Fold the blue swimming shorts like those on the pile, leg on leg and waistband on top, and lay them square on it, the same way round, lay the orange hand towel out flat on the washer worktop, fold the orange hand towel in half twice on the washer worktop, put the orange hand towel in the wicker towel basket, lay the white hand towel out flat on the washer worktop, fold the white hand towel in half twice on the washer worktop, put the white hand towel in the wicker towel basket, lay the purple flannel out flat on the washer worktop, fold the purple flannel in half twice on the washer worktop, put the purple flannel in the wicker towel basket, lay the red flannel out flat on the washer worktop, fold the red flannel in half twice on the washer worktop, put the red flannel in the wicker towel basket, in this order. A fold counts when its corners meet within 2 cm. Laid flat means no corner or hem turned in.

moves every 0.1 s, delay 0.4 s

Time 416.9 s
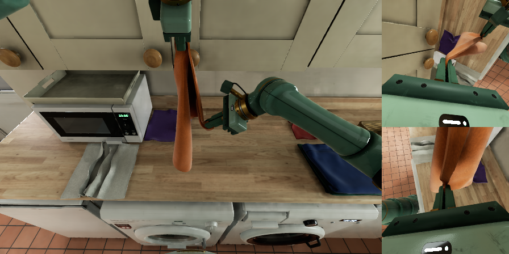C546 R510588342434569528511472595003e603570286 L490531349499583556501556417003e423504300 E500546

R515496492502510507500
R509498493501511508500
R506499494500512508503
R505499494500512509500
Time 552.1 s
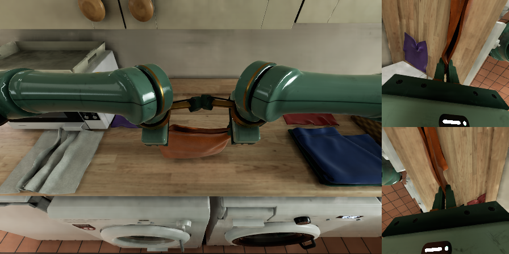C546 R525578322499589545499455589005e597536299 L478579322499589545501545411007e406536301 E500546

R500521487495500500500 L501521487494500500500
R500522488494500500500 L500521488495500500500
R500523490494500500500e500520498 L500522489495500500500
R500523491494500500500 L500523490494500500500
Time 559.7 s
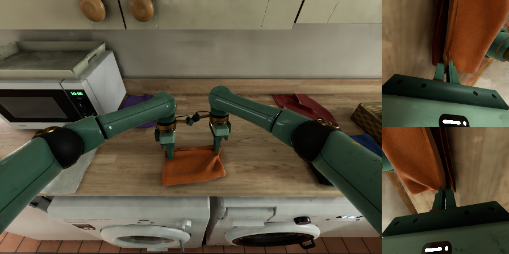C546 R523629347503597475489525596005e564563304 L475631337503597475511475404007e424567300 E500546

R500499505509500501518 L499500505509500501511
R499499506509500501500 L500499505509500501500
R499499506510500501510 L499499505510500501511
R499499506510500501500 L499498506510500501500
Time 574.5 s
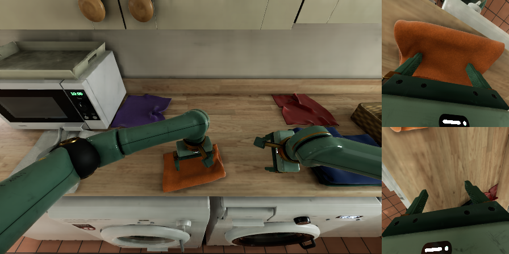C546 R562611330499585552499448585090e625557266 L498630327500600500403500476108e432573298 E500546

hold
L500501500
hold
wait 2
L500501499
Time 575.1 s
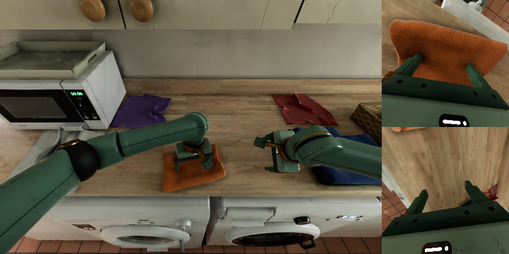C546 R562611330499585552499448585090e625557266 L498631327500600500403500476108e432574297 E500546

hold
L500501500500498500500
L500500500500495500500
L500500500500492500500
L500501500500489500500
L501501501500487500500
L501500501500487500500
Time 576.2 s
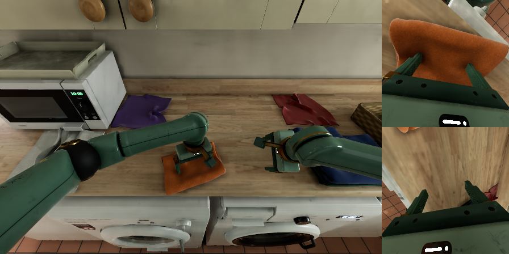C546 R562611330499585552499448585090e625557266 L498632327500600500409500459108e433574297 E500546

L501500499500487500500
L501501500500487500500
L501501500500487500500
L501500499500487500500
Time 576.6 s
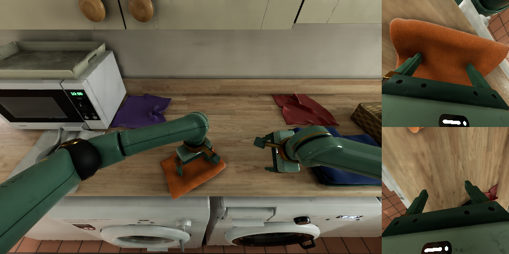C546 R562611330499585552499448585090e625557266 L498632328500600500417500444108e433574298 E500546

L501500498500487500500
L501501498500487500500
L501501498500487500500
L501500498500487500500
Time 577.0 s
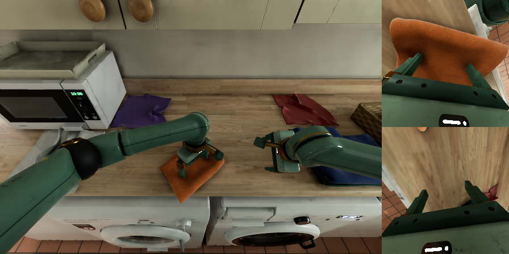C546 R562611330499585552499448585090e625557266 L499632328500600500429500430108e433573298 E500546

L501501497500487500500
L501501497500487500500
L501500497500487500500
L501500498500487500500
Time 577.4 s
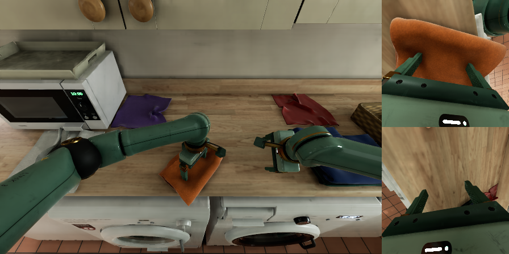C546 R562611330499585552499448585090e625557266 L499632327500600500445500416108e433573298 E500546

L501501498500486500500
L501501497500486500500
L501501497500487500500
L501501497500487500500
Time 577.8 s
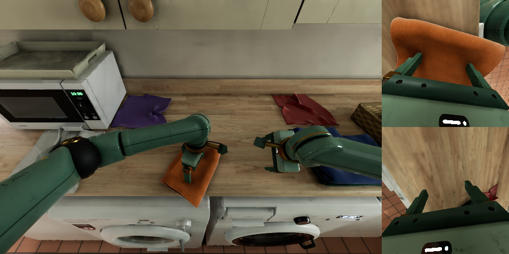C546 R562611330499585552499448585090e625557266 L500632326500600500462500408108e433572298 E500546

L501501496500487500500
L501501496500487500500
L501501496499488500500
L501500497499489500500
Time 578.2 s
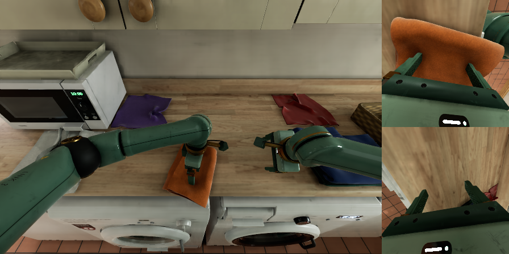C546 R562611330499585552499448585090e625557266 L500632325500600500481500402108e433572298 E500546

L501501497500491500500
L501501498500494500500
L501501498500496500500
hold
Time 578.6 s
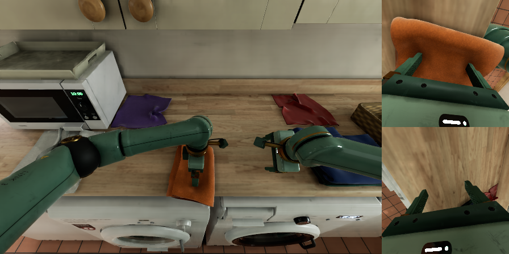C546 R562611330499585552499448585090e625557266 L501632324500600500499500400108e433572298 E500546

hold
hold
hold
L499492499
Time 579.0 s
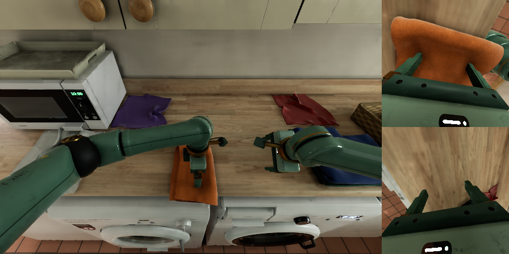C546 R562611330499585552499448585090e625557266 L501632323500600500506500400108e433572298 E500546

L499484499
L498481499
L496483499499500500493
L491487498500501500500
L487491498500501500493
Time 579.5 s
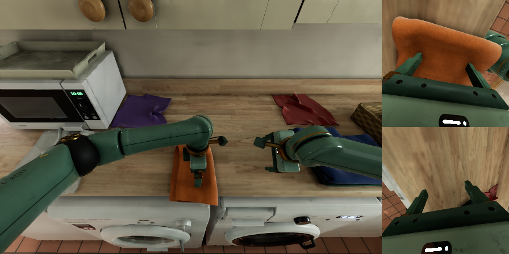C546 R562611330499585552499448585090e625557266 L501629323500600500507500400108e432570299 E500546

L482494496500502500500
L477495495500502500493
L471496495
L468496495499501500496
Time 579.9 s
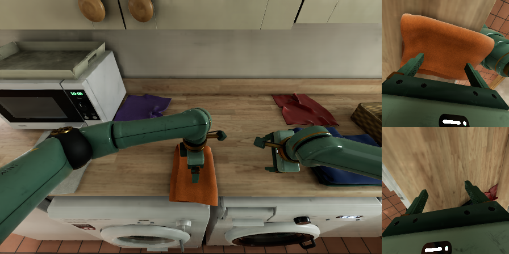C546 R562611330499585552499448585090e625557266 L497623322500600500506500400094e428567300 E500546

L469498494
L472499494500501500497
L477499495
L483499497500501501500
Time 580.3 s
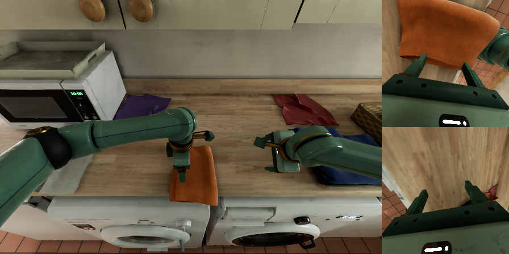C546 R562611330499585552499448585090e625557266 L486621320500600500504500400083e416565298 E500546

L491500498
L497500499
L499500500499500500500
L500500500
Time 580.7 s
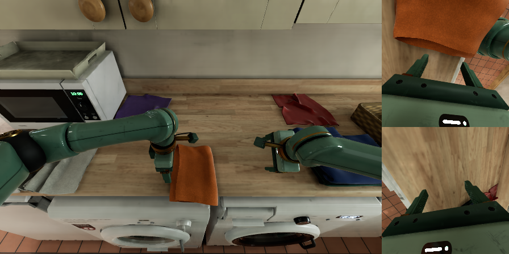C546 R562611330499585552499448585090e625557266 L476621318501600500503500400080e408565296 E500546

hold
hold
R500495499e500499499 L500495499e500495500
R500488499e499495497 L500488499e499482501
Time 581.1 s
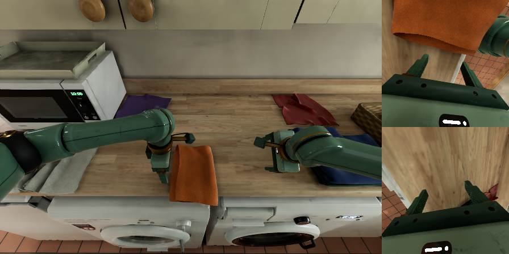C546 R562611330499585552499448585090e625557266 L475621318500600499502499400080e406565295 E500546

R500482499e498488496 L500481500501500500500e500471501
R500476499501500500500e498483496 L500476500e500465501
R500472499e499481497 L500472500e500463502
R500476500e499483498 L500476499e500470500
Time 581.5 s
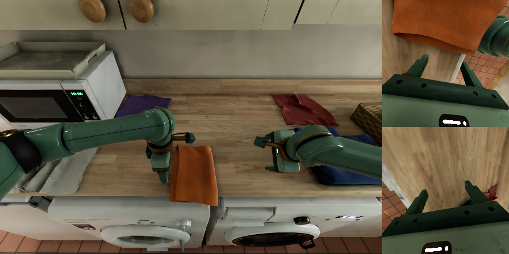C546 R562610330499585552498448585090e625557265 L475620318500600499502499400080e406563296 E500546

R500480501e498484498 L500480500e500475499
R499481500e498483498 L500481500e501475499
R500479499e498482498 L500478500e501473499
R500478499e499481498 L500478499e500473499
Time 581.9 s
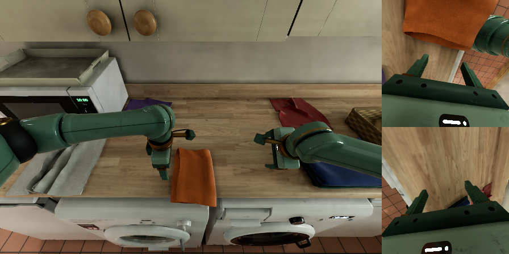C546 R562608332499585553498447585090e624559266 L475619320500600500502500400080e406557298 E500546

R500480499e499482498 L500480499e501475499
R500481500e498483498 L500481499e501476499
R500480500e498483498 L500480500e501474499
R500482499e498483498 L500481500e501475499
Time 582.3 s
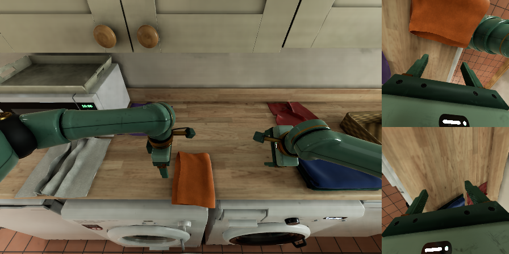C546 R562609333499585553498447585090e623560267 L475619322500600500502500400080e407555299 E500546

R500488499e498488498 L500487500e501480499
Re498496499 Le501490500
hold
hold
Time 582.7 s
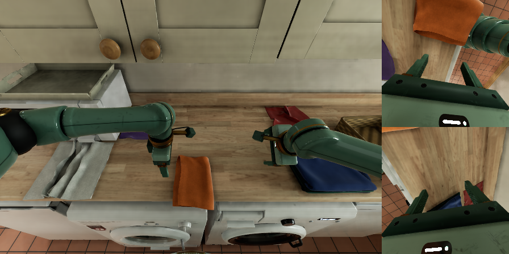C546 R562610334499585553498447585090e623562267 L475620323500600500502500400080e407554300 E500546

hold
L499499499
R499500498 L498499499
R496507494501500500500 L495499500
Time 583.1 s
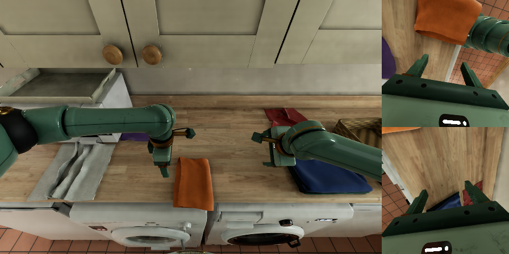C546 R562611335499585553498447585090e622563266 L475621323500600500502500400080e407553300 E500546

R492515488503500500500 L490498500501500500500
R488521483505500500500 L485498500503500500500
R486525479507500500500 L481497501504500500500
R485527478507500500500 L481498500504500500500
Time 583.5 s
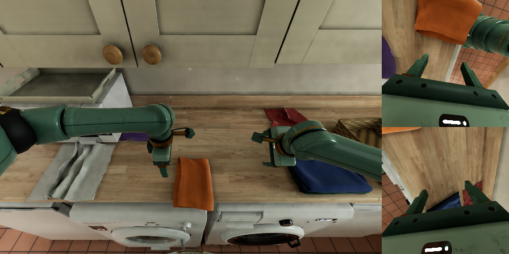C546 R561612334499585553498447585090e622564266 L474621323500600500502500400080e406553300 E500546

R484527479507500500500 L482498501503500500500
R484528480507500500500 L482498501503500500500
R485529480507500500500 L482498501503500500500
R484529480506500500500 L483498501503500500500
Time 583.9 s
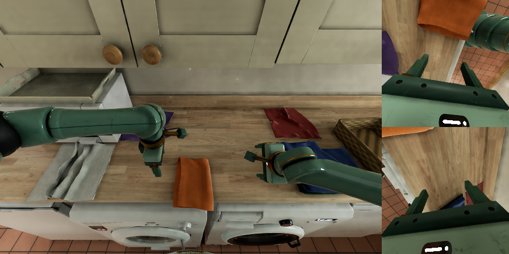C546 R556623326499580560499440580090e621571262 L467620323500600505502505400080e400553297 E500546

R483530480506500499500 L483498501503500500500
R484532480505500499500 L482498501503500501500
R484534480505499500500 L482498501503500501500
R483534481505499500500 L483498502503500500500
